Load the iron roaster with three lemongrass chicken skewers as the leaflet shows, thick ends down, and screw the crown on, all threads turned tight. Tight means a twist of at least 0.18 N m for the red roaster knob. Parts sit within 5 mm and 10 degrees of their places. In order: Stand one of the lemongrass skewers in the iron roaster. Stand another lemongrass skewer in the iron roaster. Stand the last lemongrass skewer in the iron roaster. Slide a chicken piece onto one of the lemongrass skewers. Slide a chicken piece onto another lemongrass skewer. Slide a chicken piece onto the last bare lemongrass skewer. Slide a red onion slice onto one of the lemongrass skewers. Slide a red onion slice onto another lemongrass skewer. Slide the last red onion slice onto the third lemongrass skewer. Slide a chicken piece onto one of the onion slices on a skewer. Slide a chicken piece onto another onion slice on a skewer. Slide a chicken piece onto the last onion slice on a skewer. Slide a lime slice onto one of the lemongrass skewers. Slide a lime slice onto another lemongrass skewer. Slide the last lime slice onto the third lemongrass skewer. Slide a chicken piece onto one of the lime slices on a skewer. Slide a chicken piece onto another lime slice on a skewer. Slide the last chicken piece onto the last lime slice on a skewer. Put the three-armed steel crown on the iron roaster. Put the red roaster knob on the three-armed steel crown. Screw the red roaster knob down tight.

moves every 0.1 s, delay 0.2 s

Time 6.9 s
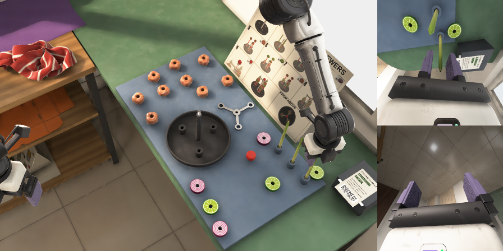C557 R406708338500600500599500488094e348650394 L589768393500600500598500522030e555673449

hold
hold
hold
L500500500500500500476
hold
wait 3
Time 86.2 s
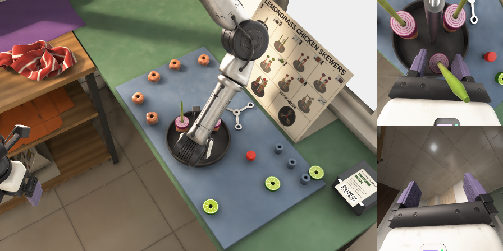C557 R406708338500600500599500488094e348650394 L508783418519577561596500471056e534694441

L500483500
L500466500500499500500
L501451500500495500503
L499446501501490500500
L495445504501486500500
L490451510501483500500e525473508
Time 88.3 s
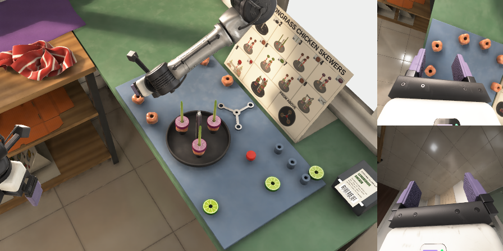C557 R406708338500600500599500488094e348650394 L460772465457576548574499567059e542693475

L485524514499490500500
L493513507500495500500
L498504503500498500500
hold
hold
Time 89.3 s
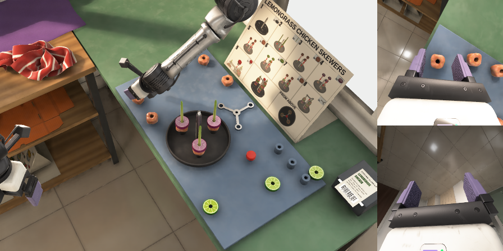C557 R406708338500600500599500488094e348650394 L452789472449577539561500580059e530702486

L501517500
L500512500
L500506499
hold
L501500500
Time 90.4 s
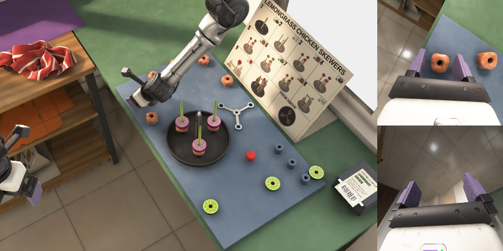C557 R406708338500600500599500488094e348650394 L452797472449577539561500580059e526705485

hold
hold
hold
hold
L500500500500500500492
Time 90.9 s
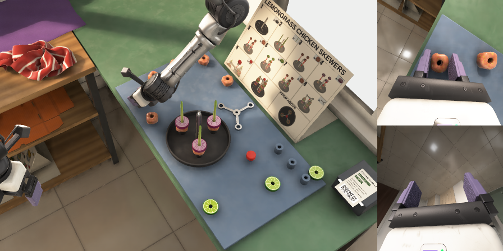C557 R406708338500600500599500488094e348650394 L452797472449577539561500580040e526705485

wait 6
L504485498500499500500
L509470495500497500500
L520461490500493500500
L528460485500489500500
L533460481500486500500
L535461480500486501500
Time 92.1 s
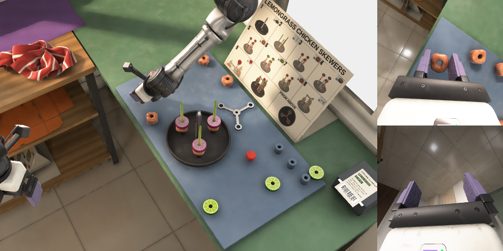C557 R406708338500600500599500488094e348650394 L457785469447577535555500584039e537696487

L535461480500486501500
L535461480500486500500
L535461479500486500500
L536462479500486501500
L539466478500488501500
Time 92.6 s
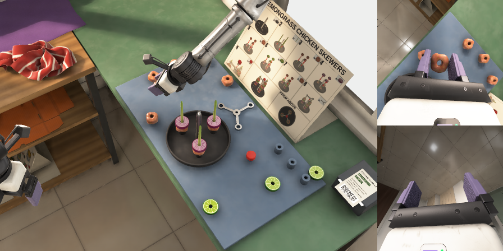C557 R406708338500600500599500488094e348650394 L475765460440577521533500594039e556674485

L542471477500490500500
L545479475500492500500
L548486474500494500500
L549492474500496500500
L547497475
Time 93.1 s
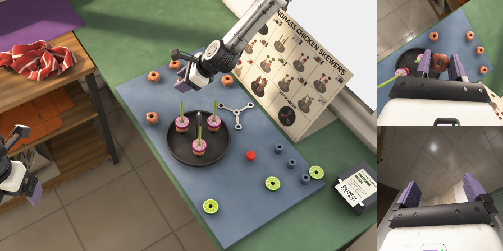C557 R406708338500600500599500488094e348650394 L494751450437577511516500599039e566653476

L537500480
L526501486
L514501493
hold
hold
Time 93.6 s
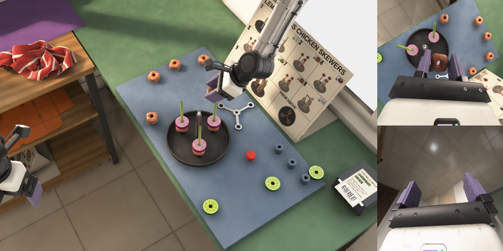C557 R406708338500600500599500488094e348650394 L515749439436576508513500599039e569644471

hold
hold
L501508500
L501517500
L500523501500499500500
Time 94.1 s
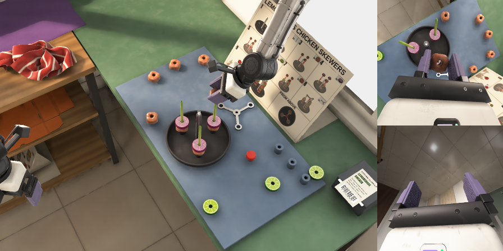C557 R406708338500600500599500488094e348650394 L517750439436577509513500599039e568645472

L500527501
L501536500
L500544500
L498544500
L499538500
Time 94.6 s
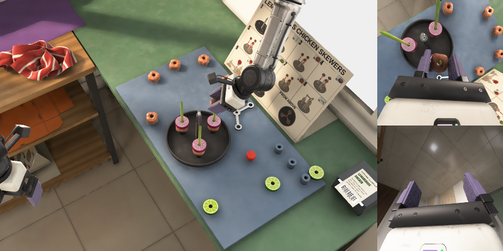C557 R406708338500600500599500488094e348650394 L517767439436576508512500599039e562664479

L500527500
L501517500
L501508500
hold
hold
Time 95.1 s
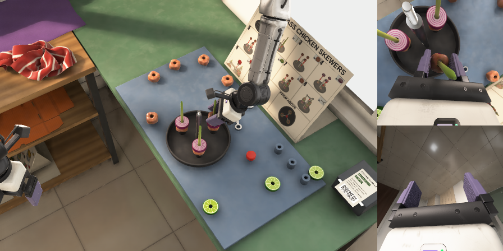C557 R406708338500600500599500488094e348650394 L517779439436577508512500599039e555677481

hold
hold
L500500500500500500517
hold
hold
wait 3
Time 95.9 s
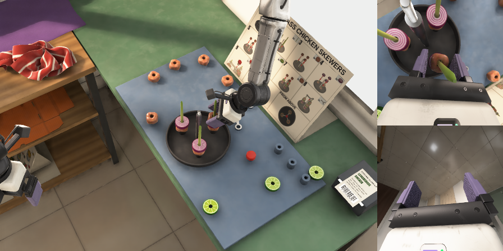C557 R406708338500600500599500488094e348650394 L517780439436577508512500599056e555677481

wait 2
L501483500
L501466500
L502451499
L499448502500501500500
L489455512500505501500
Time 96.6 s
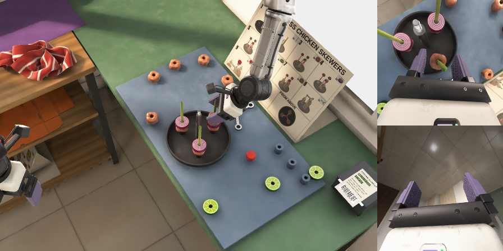C557 R406708338500600500599500488094e348650394 L517768439437577508512500599056e561665480

L480469523500509501500
L471492533500513501500
L467511539500516501500
L464522541500517501500
L464524542500517500500
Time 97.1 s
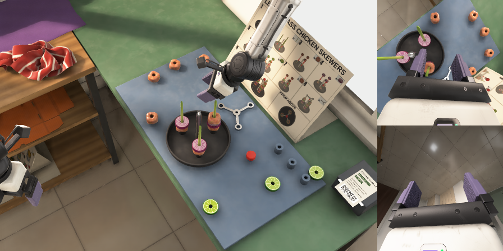C557 R406708338500600500599500488094e348650394 L507757451439577519529500596056e566654477

L466523541500517500500
L466523541500517500500
L466523541500517500500
L466524540500517499500
L467523540500517499500
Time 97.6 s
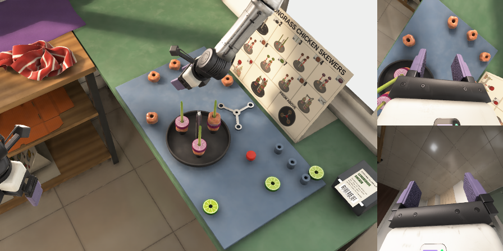C557 R406708338500600500599500488094e348650394 L490768470446577535554501584056e559668483

L466523540500517500500
L467523540500517500500
L468522538500516500500
L474517531500513500500
L482512522500510500500
